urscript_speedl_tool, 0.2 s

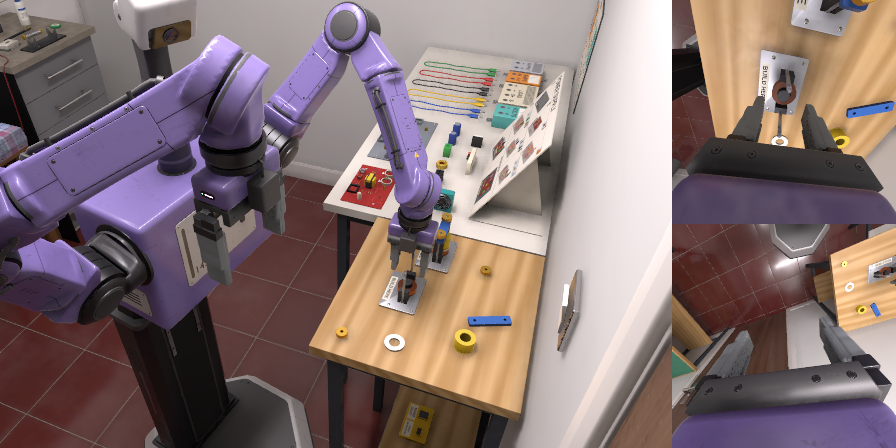R -108 450 499, 0 100 0, 52 0 86, 94. L 157 849 876, 0 100 0, 93 0 -37, 53. Base. Camera 941, 0 64 77, 100 0 0

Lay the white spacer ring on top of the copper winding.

speedl(in_tool([0.000, 0.000, 0.000, 0.00, 0.00, 0.00]), a=5) # right
rq_move(0) # right
speedl(in_tool([-0.078, 0.012, -0.097, -0.01, 0.00, -0.01]), a=5) # left
rq_move(78) # left
set_base([0.000, 0.000, 0.00])
